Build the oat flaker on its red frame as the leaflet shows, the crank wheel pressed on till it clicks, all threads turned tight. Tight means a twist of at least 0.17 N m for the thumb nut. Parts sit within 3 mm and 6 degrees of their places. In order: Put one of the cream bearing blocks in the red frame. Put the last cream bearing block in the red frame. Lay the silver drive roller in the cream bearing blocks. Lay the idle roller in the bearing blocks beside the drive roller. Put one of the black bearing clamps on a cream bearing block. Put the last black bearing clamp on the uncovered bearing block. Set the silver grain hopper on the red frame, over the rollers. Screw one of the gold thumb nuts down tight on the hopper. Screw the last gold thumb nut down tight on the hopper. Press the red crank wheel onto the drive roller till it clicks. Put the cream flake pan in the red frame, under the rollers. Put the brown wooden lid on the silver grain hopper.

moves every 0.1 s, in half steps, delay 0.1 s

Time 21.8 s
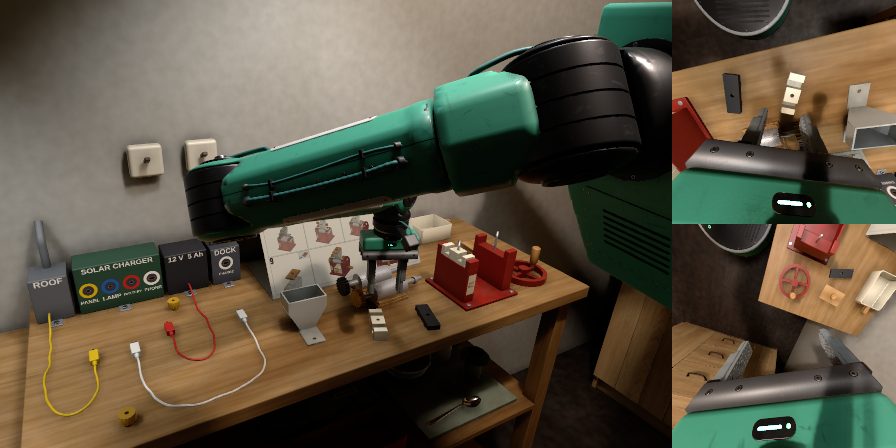C524 R644570523500600500415500552100e727515480 L527635456500600500400500491048e466560391

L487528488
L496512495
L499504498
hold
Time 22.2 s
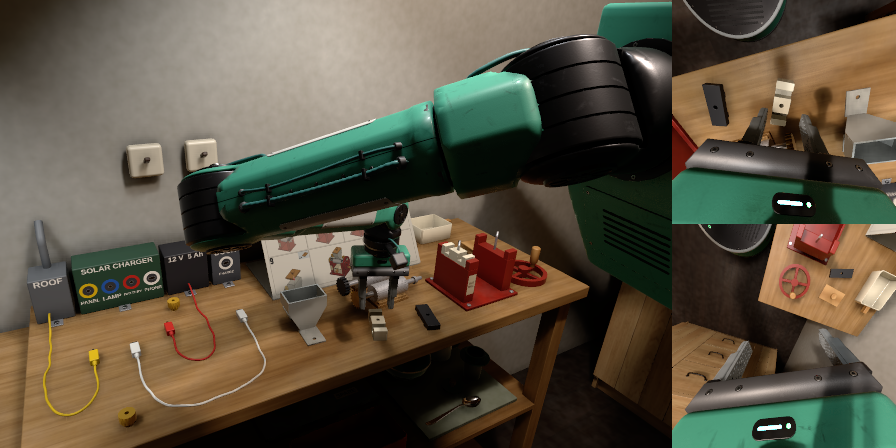C524 R644570523500600500415500552100e727515481 L525641454500600500400500493048e465561387

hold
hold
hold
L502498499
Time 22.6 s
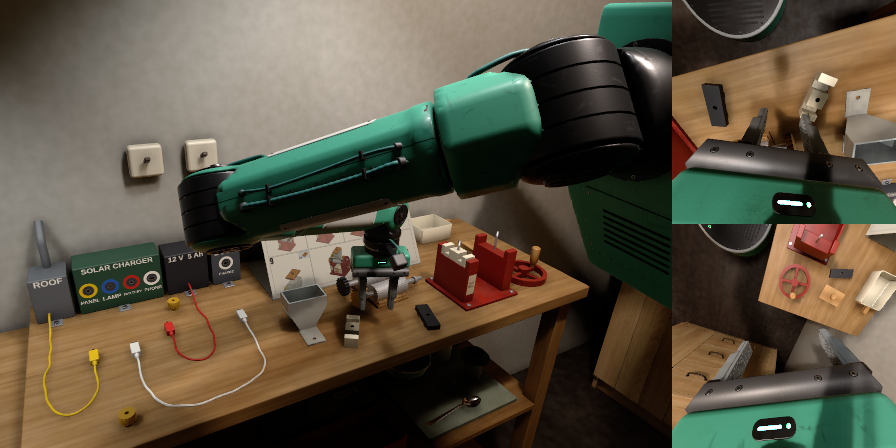C524 R644570523500600500415500552100e727515481 L525641454500600500400500493048e465561387

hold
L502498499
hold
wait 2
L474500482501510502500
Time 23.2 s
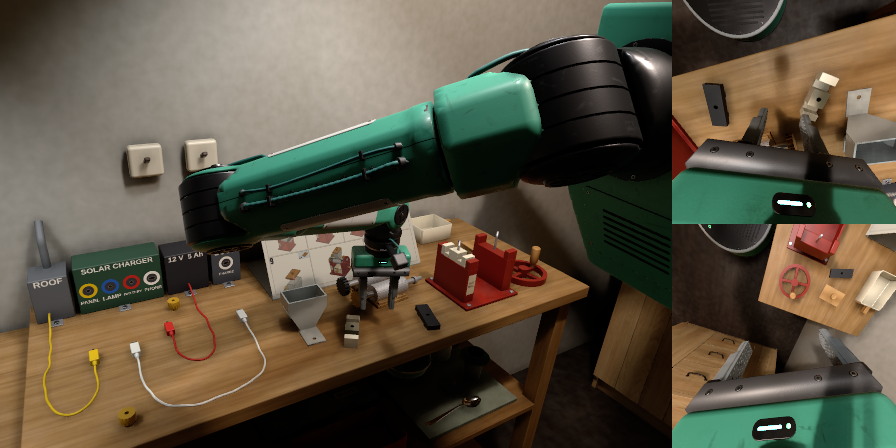C524 R644570523500600500415500552100e727515481 L525641454500600500400500493048e465561387

L450502467501520502500
L445502465500520500500
L455502470500516500500e482474468
L472500480500512500500
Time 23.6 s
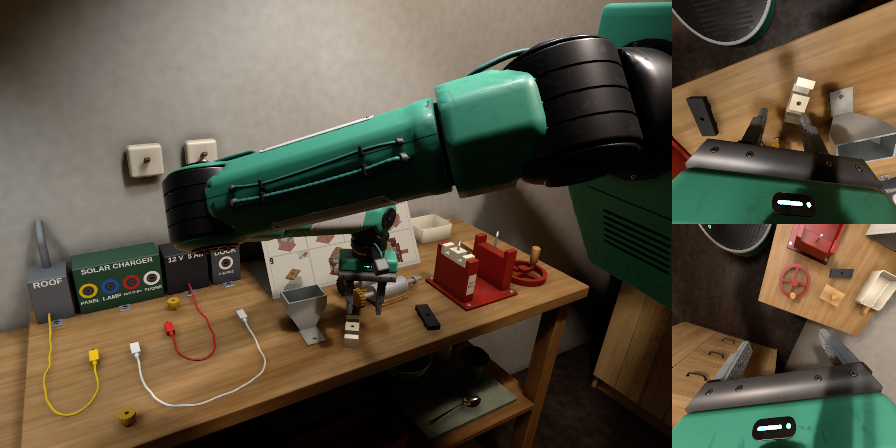C524 R644570523500600500415500552100e727515481 L517641449500600500400500504048e462558380

L487498492
L497498497500502500500
hold
hold
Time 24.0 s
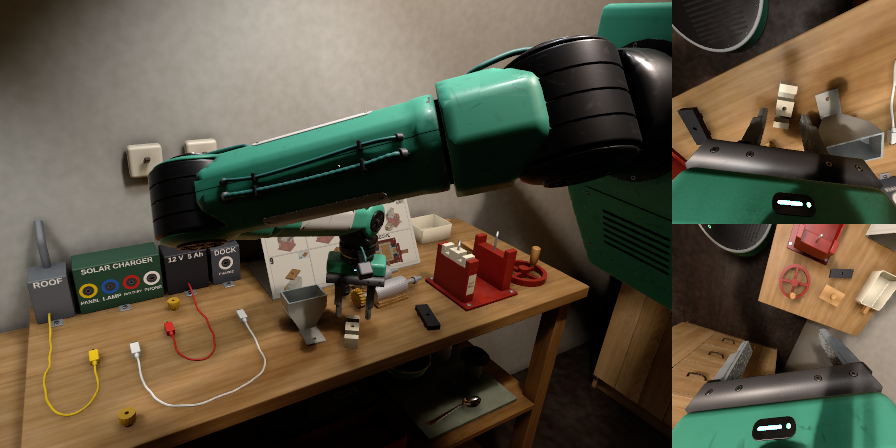C524 R644570523500600500415500552100e727515481 L513642447500600500400500509048e460555377

L499520496
L499540496
L499548496
L499542498
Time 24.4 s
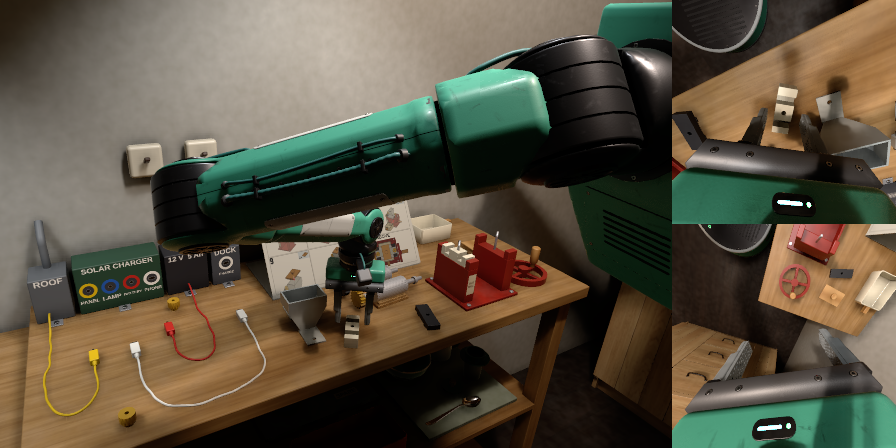C524 R644570523500600500415500552100e727515481 L512646447500600500400500509048e461557377

L501524497
hold
hold
L499498498500500500469
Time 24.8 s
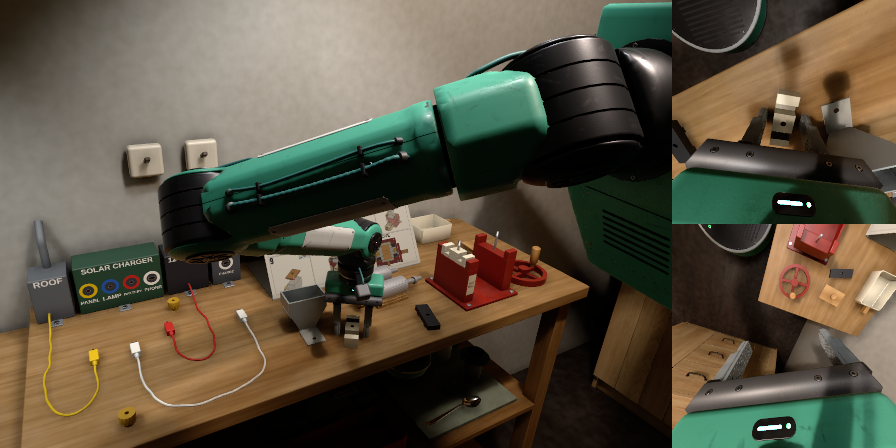C524 R644570523500600500415500552100e727515481 L512652446500600500400500509048e462560378

hold
hold
hold
hold
hold
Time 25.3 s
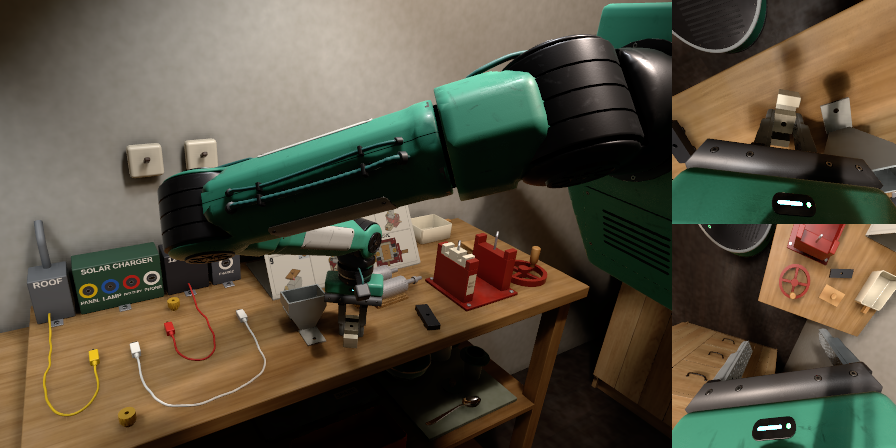C524 R644570523500600500415500552100e727515481 L512652446500600500400500509027e462560378

L505466502
L513434506500498500500
L532412518500494500500
L553402530500490500500e503480544
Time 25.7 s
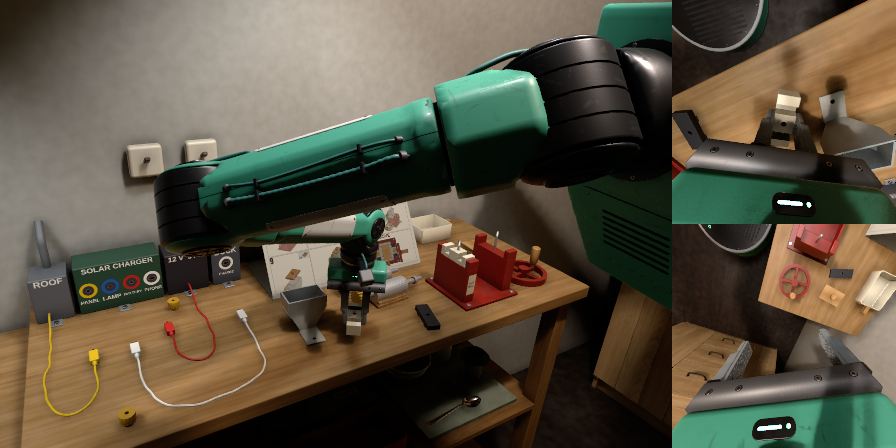C524 R644570523500600500415500552100e727515481 L515640449500600500400500507027e461557379

L571408544500488500500
L585422552500486500500
L591434556499482498500
L596442559499482498500
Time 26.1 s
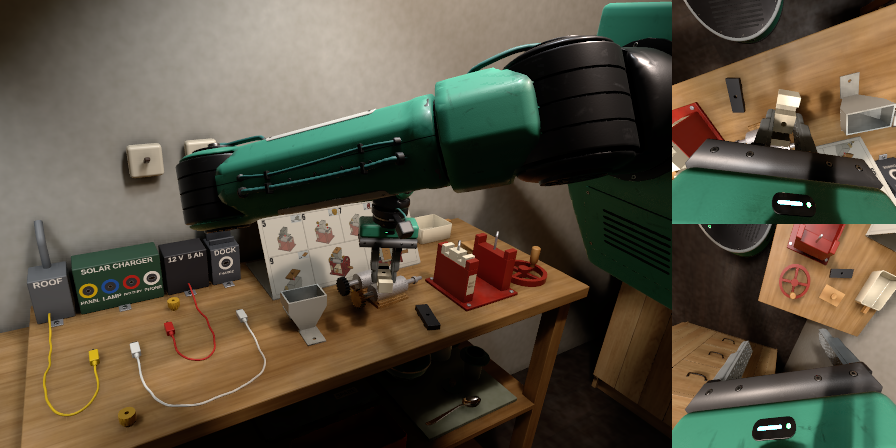C524 R644570523500600500415500552100e727515481 L532623460500600500400500496027e466556395

L596450561500482500500
L601456561500482500500e567508603
L602462565502480499500e575506601
L602468563502480499500e581504594
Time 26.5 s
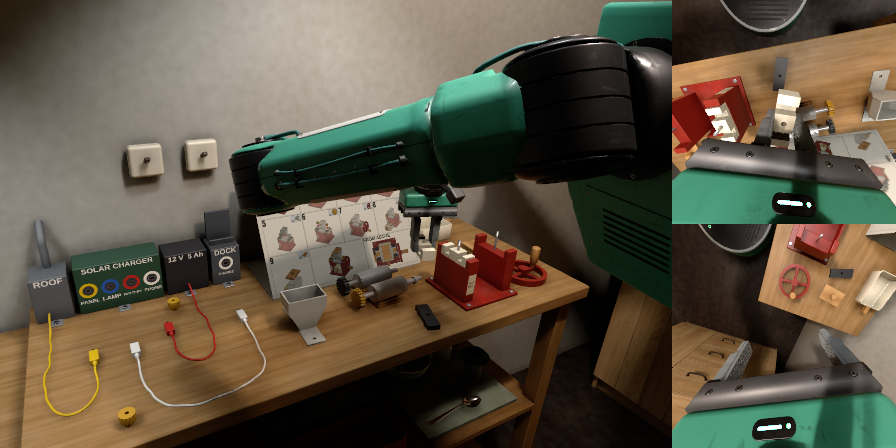C524 R644570523500600500415500552100e727514481 L551614472500600499401499484027e476558412

L602474563500482500500e588504589
L602476563500482500500e594502583
L604482564502480499500e597500575
L604486564502480499500
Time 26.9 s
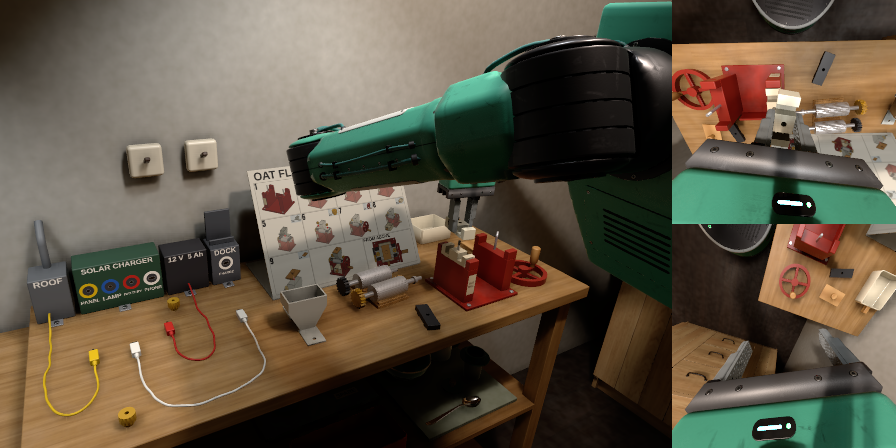C524 R644570523500600500415500552100e727514480 L574609487499600499405499470027e495559432

L604496564502480499500
L599502562502482499500
L574512546502486499500
L542518527502492499500
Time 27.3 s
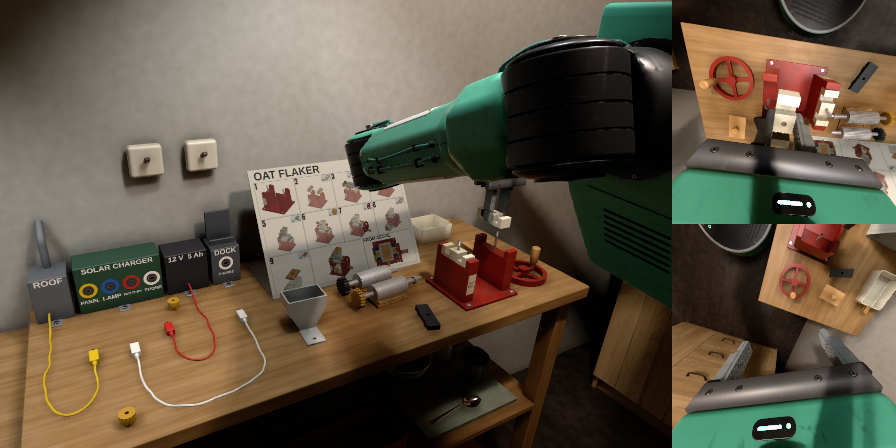C524 R644571524500600500415500552100e727514481 L598609502499600499411498455027e523559447

L517516513502496499500
L506510504
hold
L499500498
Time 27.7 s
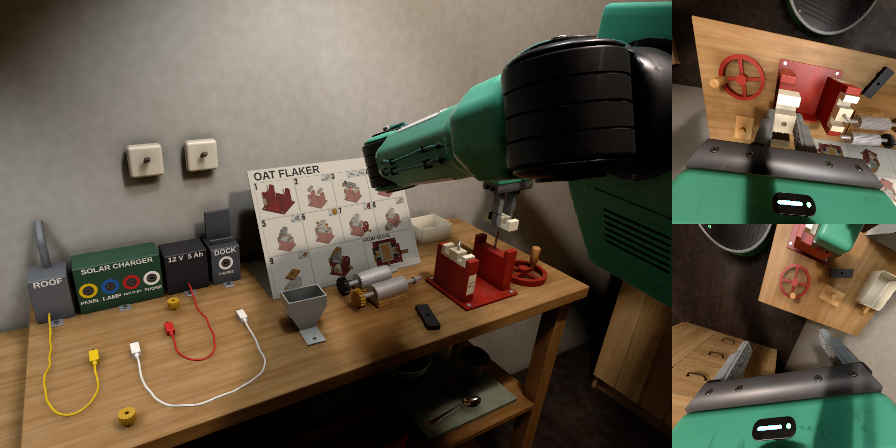C524 R644570523500600500415500552100e727514481 L600612504499600500411499454027e526560448

R501498497500502500500
hold
hold
hold
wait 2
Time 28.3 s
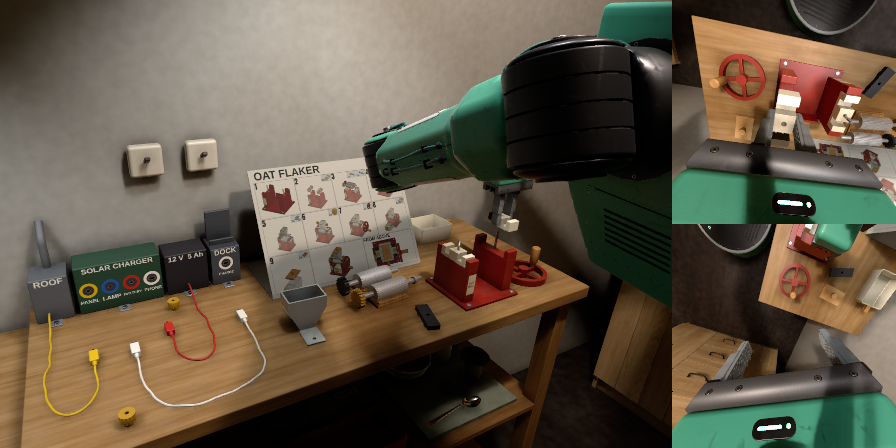C524 R644570523500600500415500553100e727514480 L600612504499600500411499454027e527560448

L496498495
hold
L497498497
hold
hold
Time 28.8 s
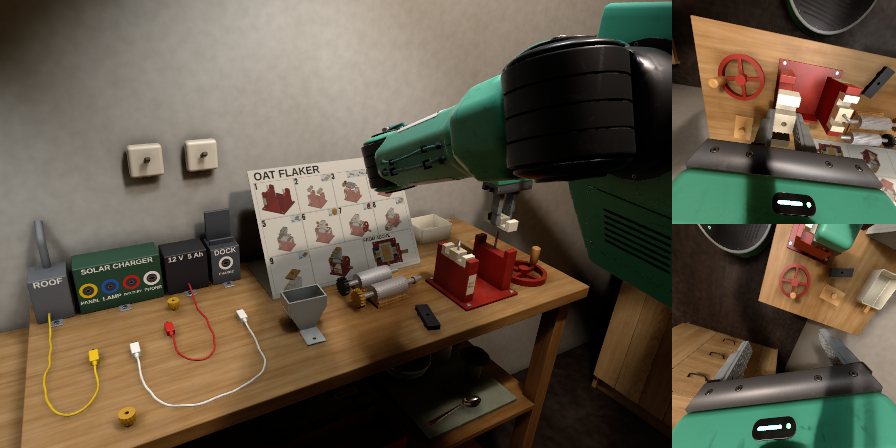C524 R644570523500600500415500553100e727514480 L600612504499600500411499454027e526560447

L497508499499498498500
L498516501
L498512501
hold
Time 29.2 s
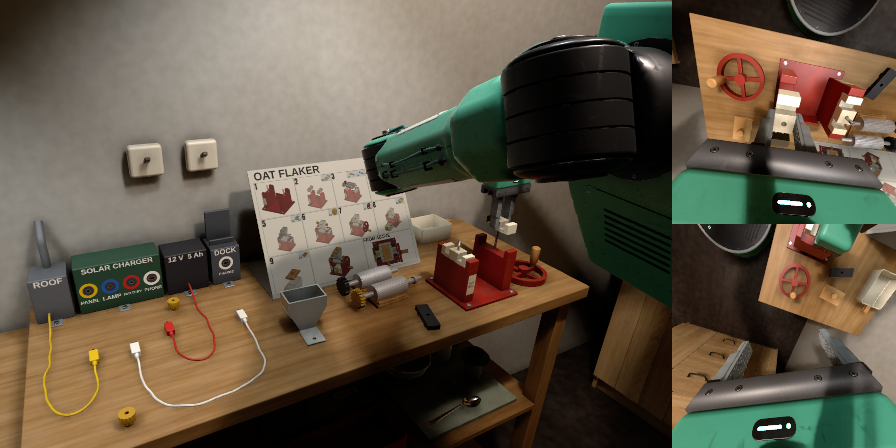C524 R644570523500600500415500553100e727514480 L600615505500600499412500453027e527562447

hold
L499498496
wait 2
L497504497
L499510496e503498501
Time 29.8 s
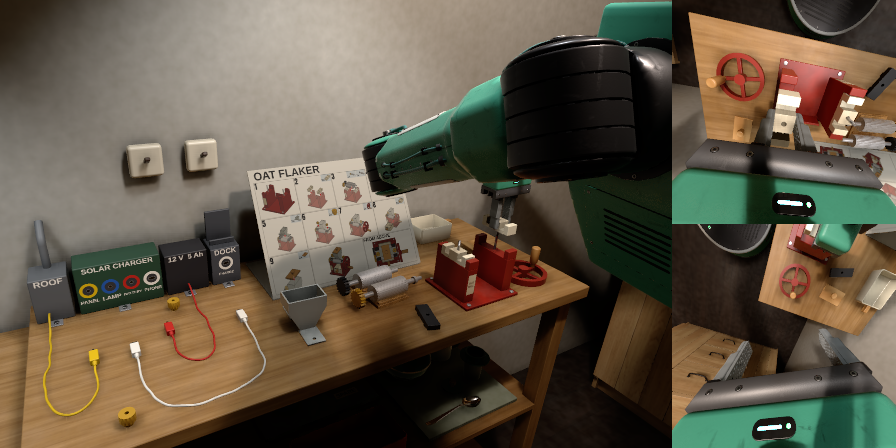C524 R644570523500600500415500553100e727514480 L600615505500600499412500453027e527562447

L499512496
L499512498
L499512496
L499510496
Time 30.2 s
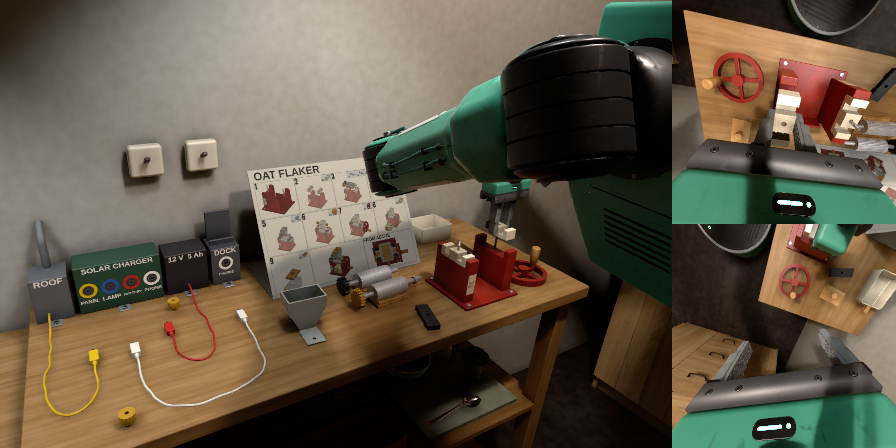C524 R644570523500600500415500553100e727514480 L600618504500600499412499453027e527562447

L499512496
L499512498
L499512498
hold
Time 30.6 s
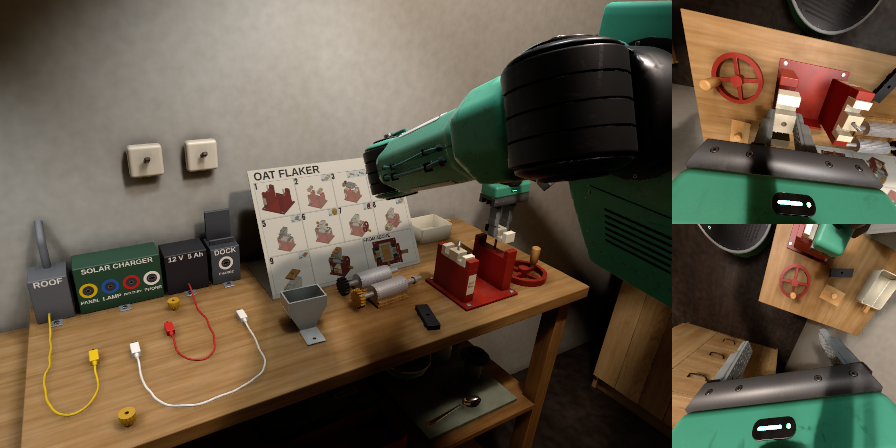C524 R644570523500600500415500553100e727514480 L600621504500600499412500453027e527564446

hold
hold
L498496494
hold
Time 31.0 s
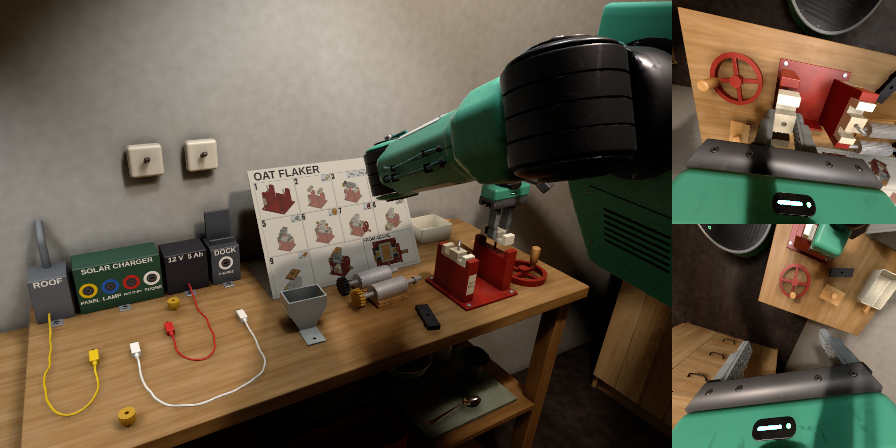C524 R644570523500600500415500553100e727514481 L600621504500600499412499453027e527564446

L499504496
L497516499
L497522499
L499524496
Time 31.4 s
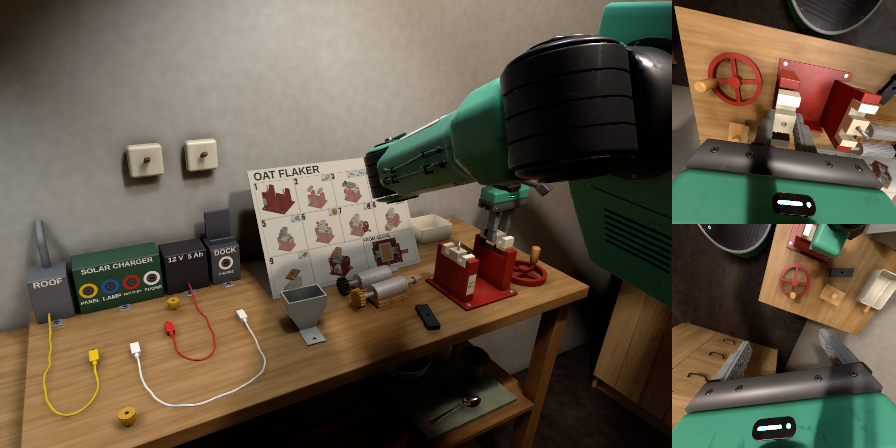C524 R644570523500600500415500553100e727514480 L600625505500600499412500453027e527565445

L499520496
L499514496
L499508496
L499504496
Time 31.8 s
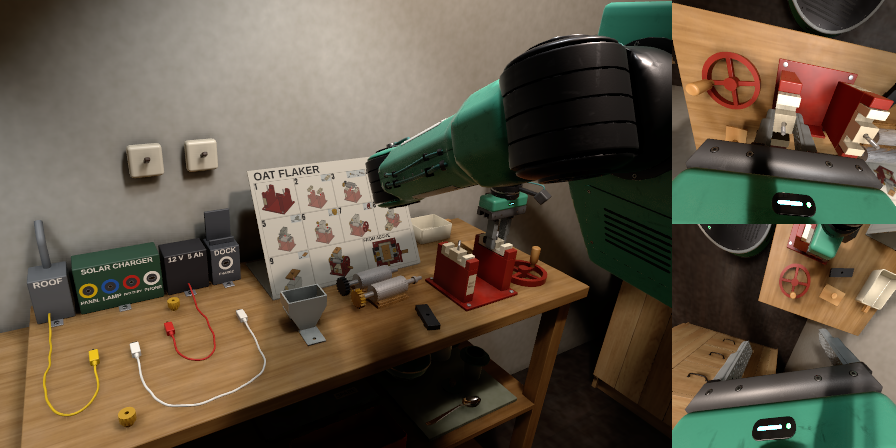C524 R644570523500600500415500553100e727514480 L600628504500600499412500453027e528567445

L499502498
hold
hold
hold
L497502497500500500515
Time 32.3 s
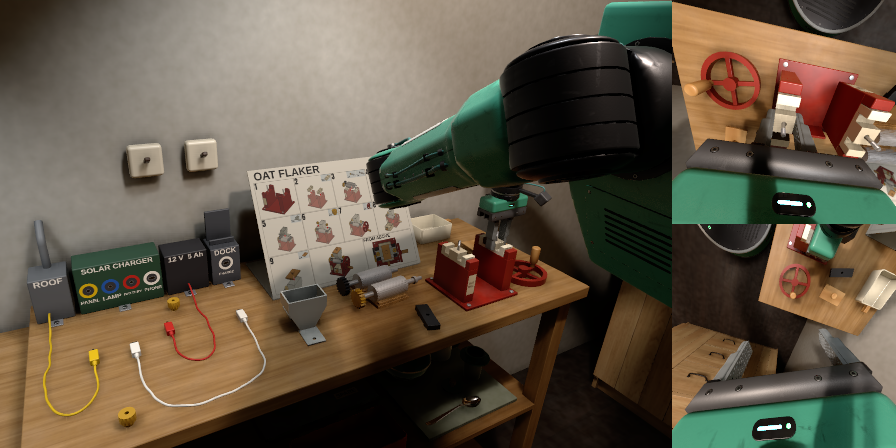C524 R644570523500600500415500553100e727514481 L600629504499600500412499453027e528567445

hold
L499498498
hold
L499480496
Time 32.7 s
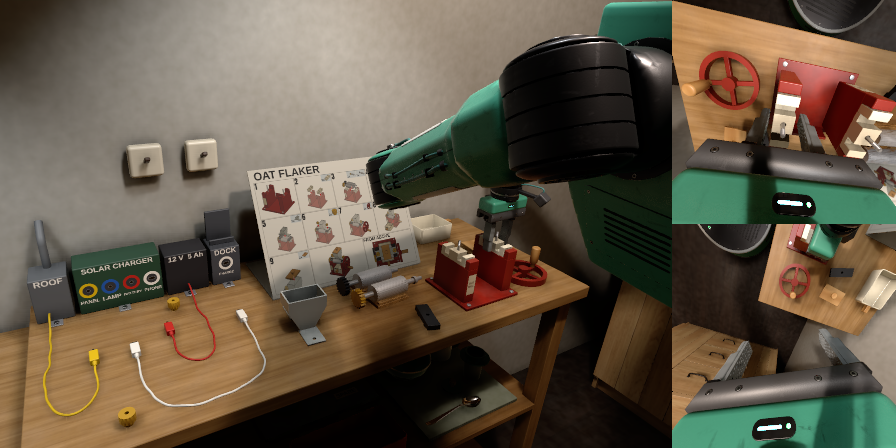C524 R644571524500600500415500553100e727514481 L600629505499600500412499453042e528567445

L499450496
L487424494e481466511
L465414487500498500500e460460506
L434424477500498500540e435470490
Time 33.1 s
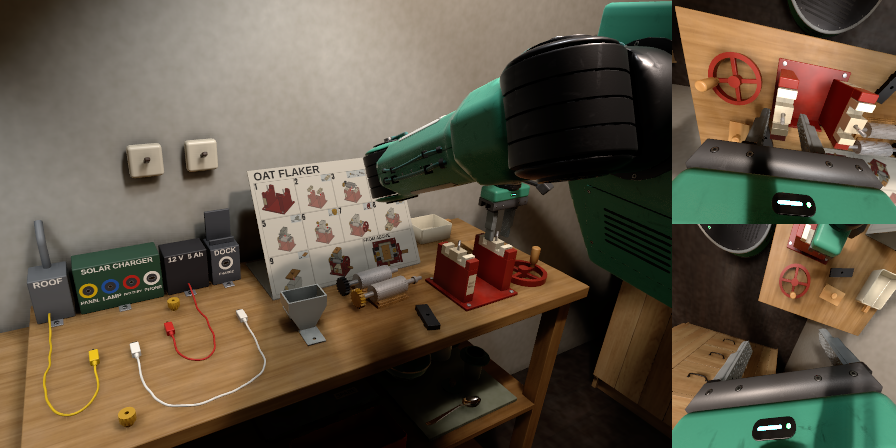C524 R644570523500600500415500553100e727514481 L598618504499600500412499453042e523561446

L403446467499496498540e411482471
L384474461499496498540e401492457
L377494460500496500540e402498446
L379510459498496501526e409504437
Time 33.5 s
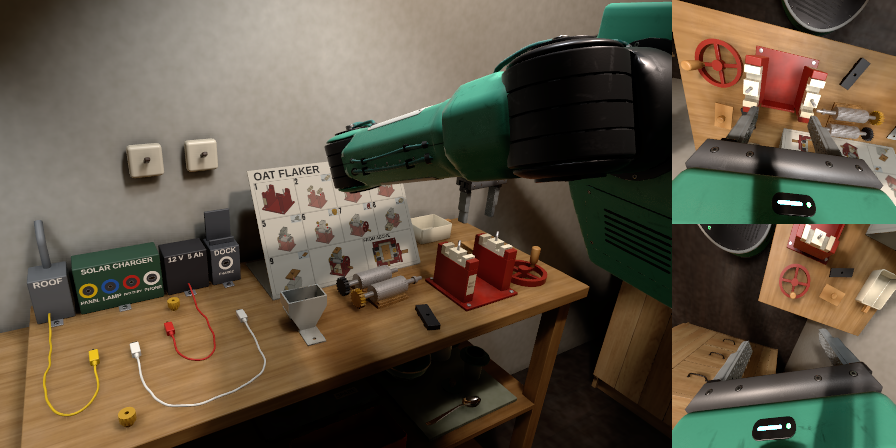C524 R644570523500600500415500553100e727515481 L580608498500600500413500451082e507559440

L381522460498496501500e416506433
L386536462500496500500e424508430
L388548462500496500500e431510427
L396560465500496500500e442510429
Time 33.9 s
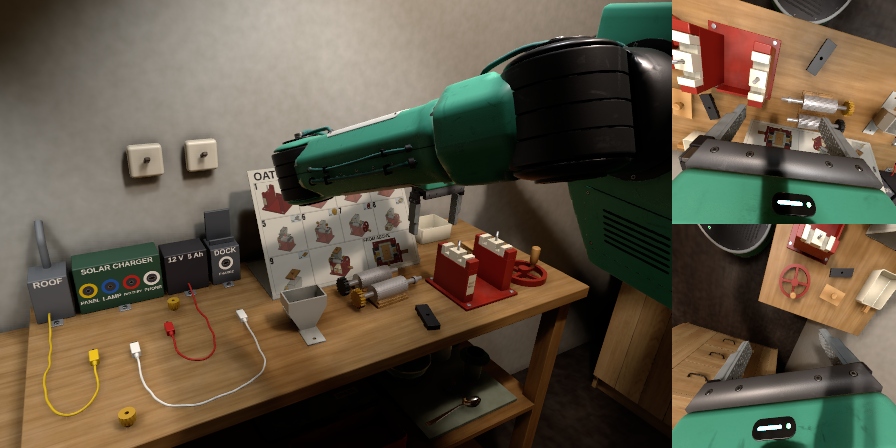C524 R644570523500600500415500553100e728515480 L552614489500600500415500448108e484560421

L408576469
L430576477501498502500
L461562486
L485542493
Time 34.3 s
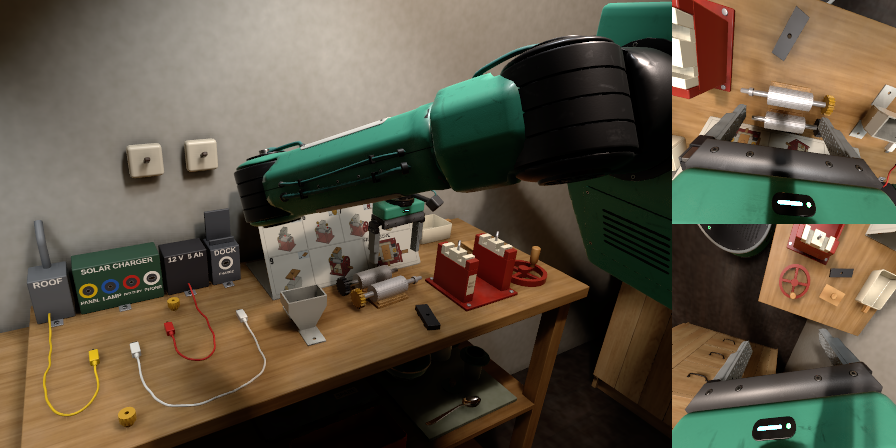C524 R644570523500600500415500553100e728515480 L534630484500600500416500446108e478564410

L497522497
L499506498
L501502497
hold
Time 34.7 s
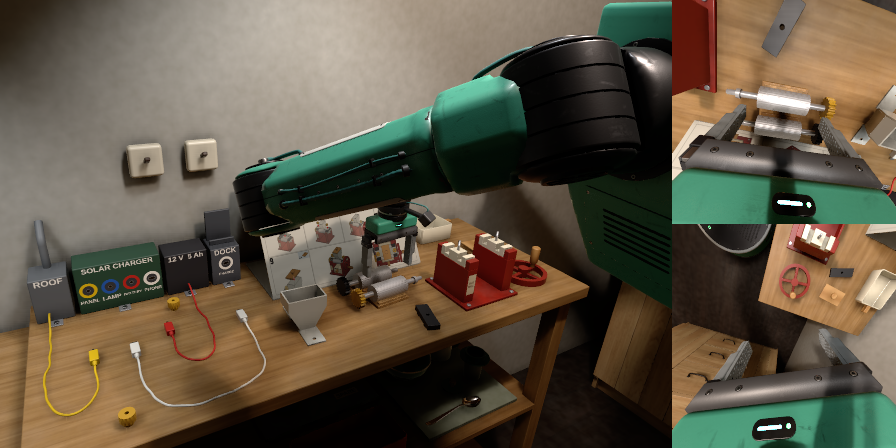C524 R644570523500600500415500553100e727514480 L533635483500600500416500446108e478566409

hold
hold
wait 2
L502498499
hold
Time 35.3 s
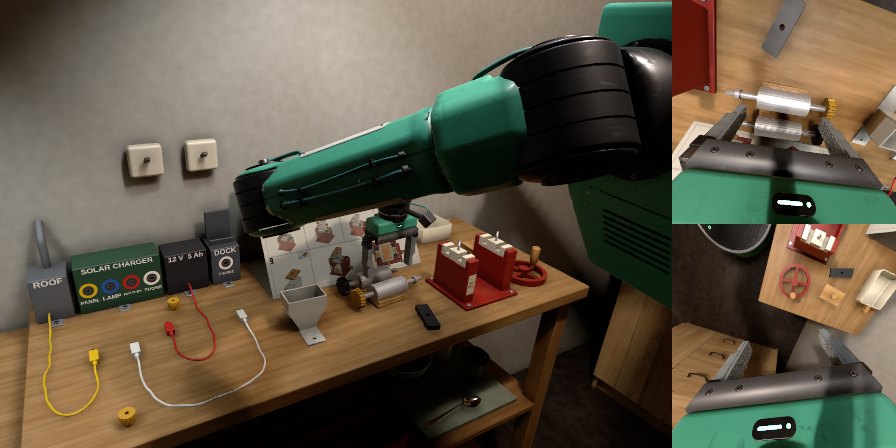C524 R644570523500600500415500553100e727514480 L533635483500600500416500446108e478566409

hold
L499498498
hold
L499502498
L502516495
L505532492
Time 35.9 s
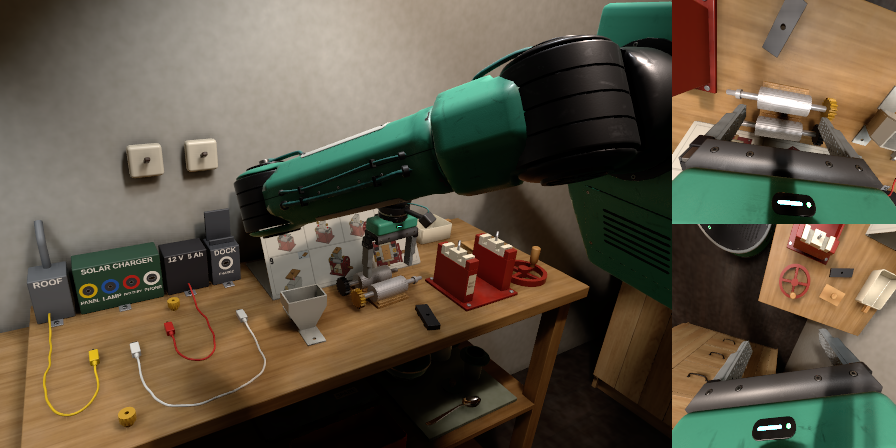C524 R644570523500600500415500553100e727514480 L533636483500600500416500446108e478566409

L504540492499502498500
L501538496
L499522496
hold
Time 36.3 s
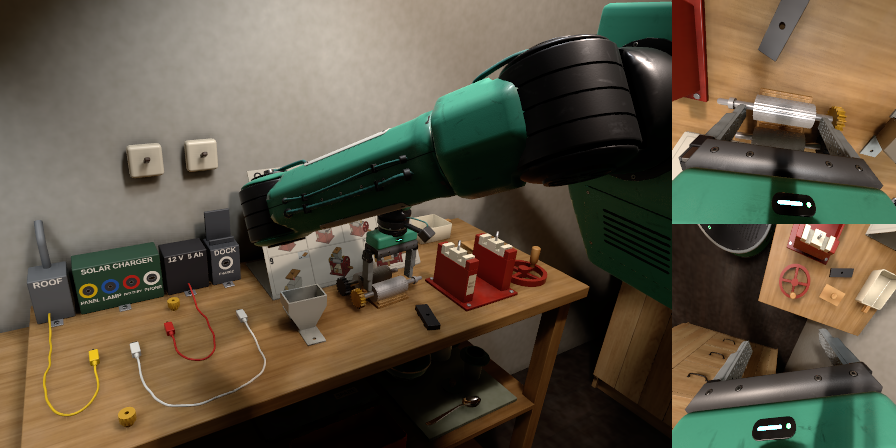C524 R644570523500600500415500553100e727514480 L534644483501600499415500447108e480570409

L499498498
L499498498500500500471
hold
hold
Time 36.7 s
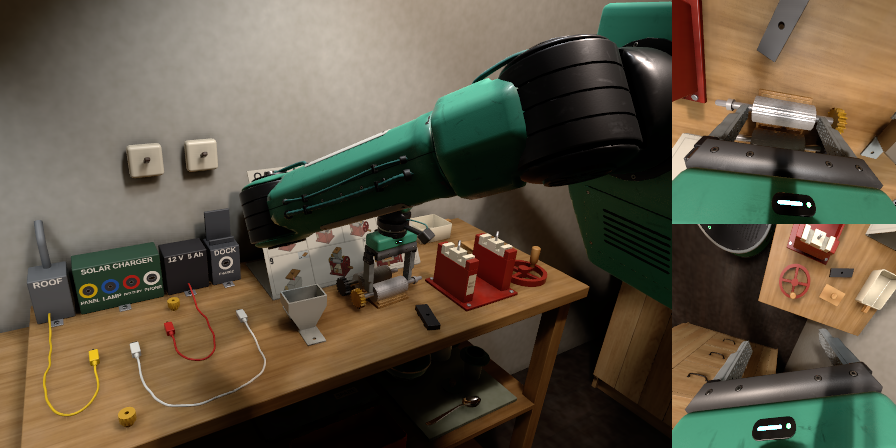C524 R644570523500600500415500553100e727514480 L534644483501600499415500447089e480570409

hold
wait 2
L499468498
L501432497e488472507
L506396500e483456512
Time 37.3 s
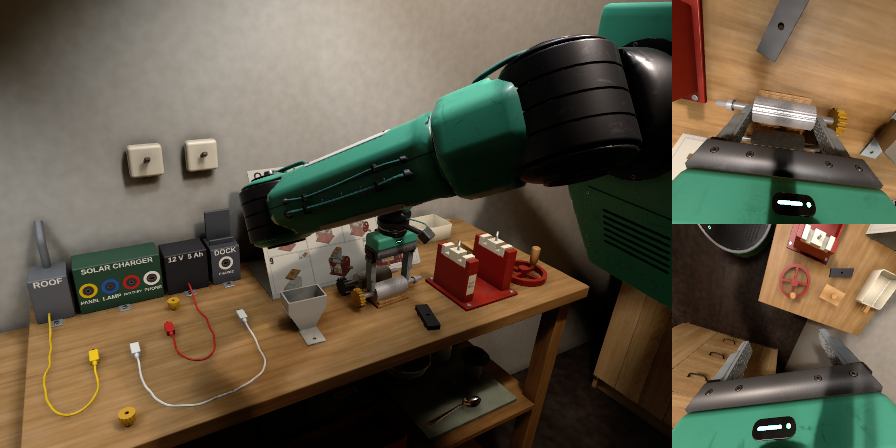C524 R644570523500600500415500553100e727515480 L534642482501600499415500447089e480569409

L515378501e488454519
L534374505e501458532
L554384508500502500500e514464544
L579402514500504500500e535472562
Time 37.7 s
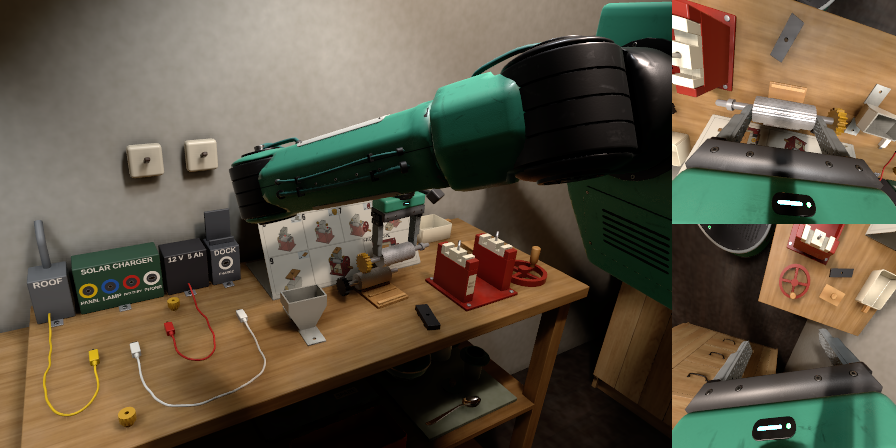C524 R644570523500600500415500553100e728514480 L539615483501600499415500447089e478558415

L598424518501504502500e552480573
L611446519501504502500e566490576
L618466519500504500500e579498576
L620486520500506500500e585504569
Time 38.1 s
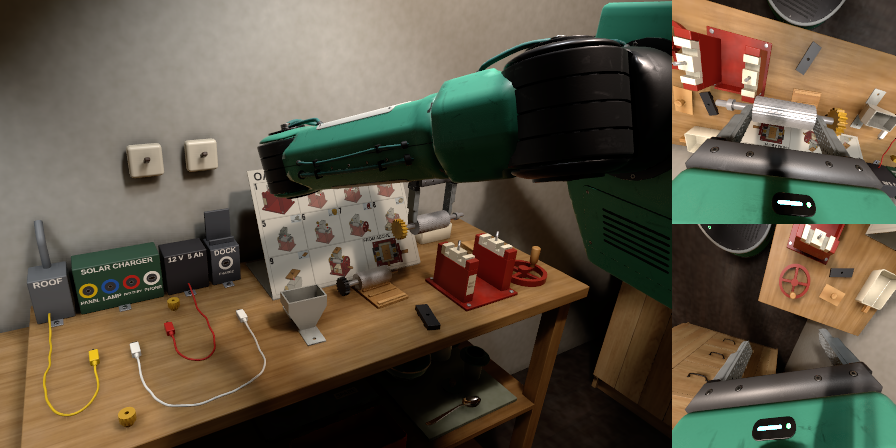C524 R644571523500600500415500553100e728515480 L560601488499600499414499449089e492555431

L616504520e591508563
L604524518502504499500e583516547
L586538514e574520535
L549542506
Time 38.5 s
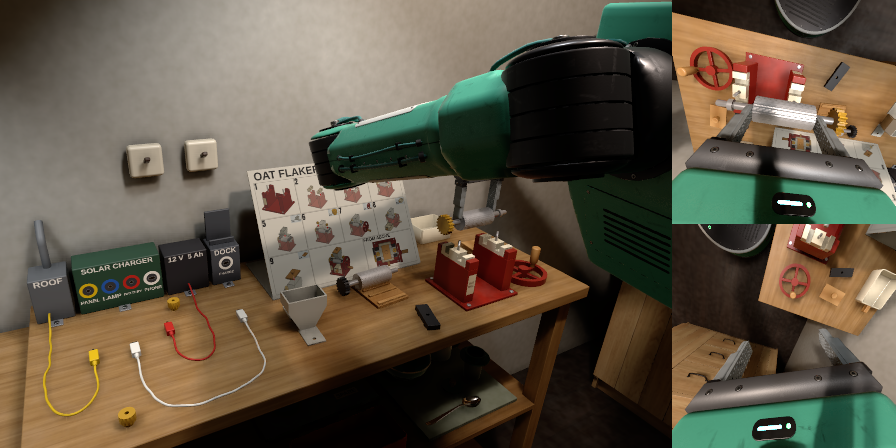C524 R644570524500600500415500553100e728514480 L582603492499600500412499452089e506557440

L515540499
L499526496
L497512497
L499502496500502500500
